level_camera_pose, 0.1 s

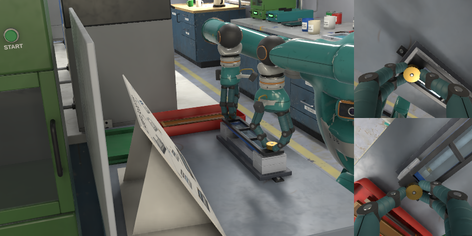R 144 426 1293, 0 100 -1, -40 -1 -91, 18, tips 0 -18 145, 12 17 146, -12 17 146. L 213 428 1030, 0 100 0, -78 0 63, 17, tips 0 17 144, 12 -17 146, -12 -16 146. Base. Camera 1334, -2 32 95, 100 6 0
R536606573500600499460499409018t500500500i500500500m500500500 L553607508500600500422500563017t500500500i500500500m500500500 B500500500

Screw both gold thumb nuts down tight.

R536606573500600499460499409003t500511496i500492497m500492497 L553607507500600500464500593002t500477489i500518493m500519492
